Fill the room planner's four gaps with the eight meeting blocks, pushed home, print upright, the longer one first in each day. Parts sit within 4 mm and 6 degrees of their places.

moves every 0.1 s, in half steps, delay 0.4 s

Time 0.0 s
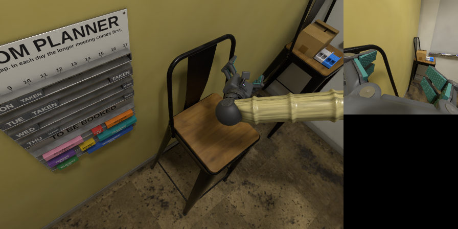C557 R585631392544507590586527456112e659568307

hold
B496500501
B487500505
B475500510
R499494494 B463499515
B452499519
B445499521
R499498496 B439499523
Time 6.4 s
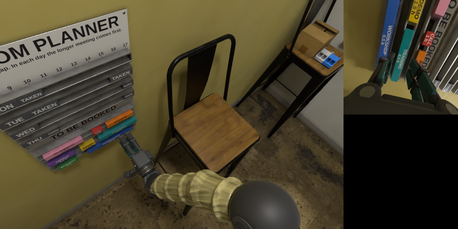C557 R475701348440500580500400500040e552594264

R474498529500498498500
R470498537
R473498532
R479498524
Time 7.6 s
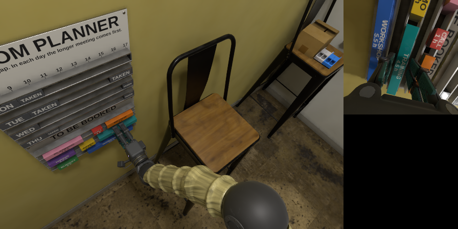C557 R467700358440501580499400500040e551600265

hold
hold
R504498493
R509498487
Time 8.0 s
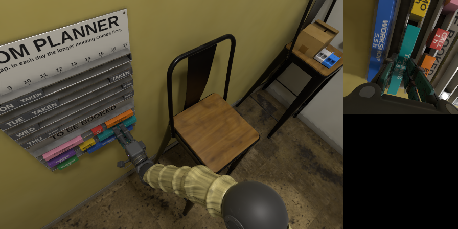C557 R467700358440501580499400500025e551600265

R516498481
R519500477e501486496
R523500469e500482494
R524498465
R524486463
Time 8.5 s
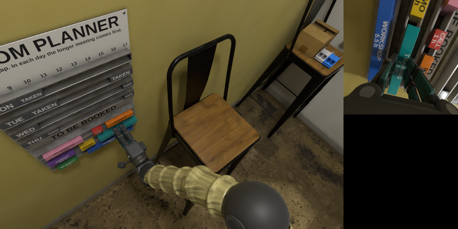C557 R468700356440501580499400500025e551599265

R520472464
R507442469
R492414477e505426470
R485398481e502418460
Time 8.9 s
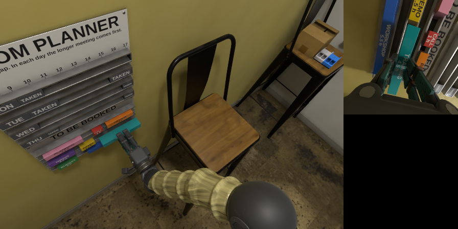C557 R473700350440501580499400500025e552595264

R481396482e506420459
R480396487e510422458
R482396486e512426458
R480394485e513428455
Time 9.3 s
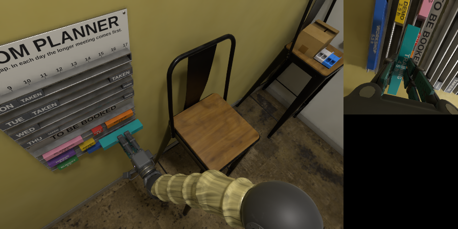C557 R475688343440501580499400500025e554583260

R481394484502500500500e513430453
R482396486e512434451
R480396487e514438451
R480394487e516440449
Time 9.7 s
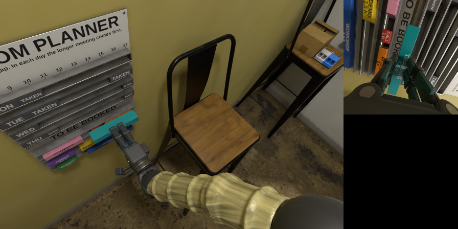C557 R471666340440501580499400500025e556565251

R481396484e514442449
R481398484e514446449
R482402488e512454451
R481418497e509468463
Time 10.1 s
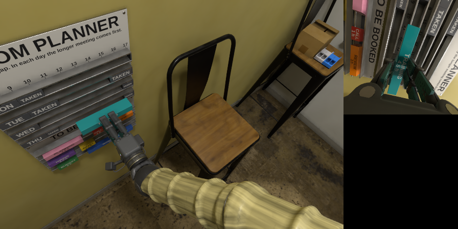C557 R466643337440500580499400500025e558550240

R479436505e502482477
R475466517500500502500e493500496
R477488522e488512509
R485498520e490512511
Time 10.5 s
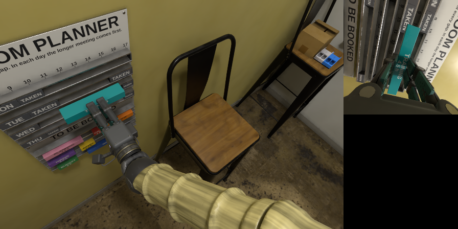C557 R463622334440500580499400500025e561539229

R493498512
R497498503
hold
hold
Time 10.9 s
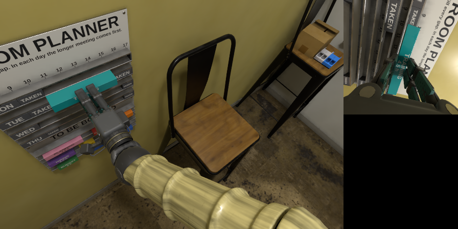C557 R457613338440500580500400500025e560538227

R500500500
hold
hold
R499498502
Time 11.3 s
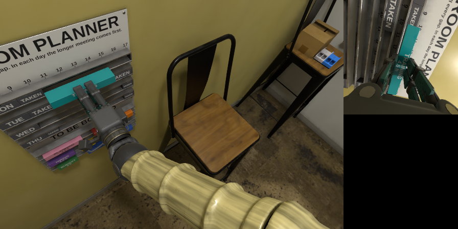C557 R456613339440500580500400500025e560539227

R497500505502500501500
R496500507
R494500510
R494498510
R494498508
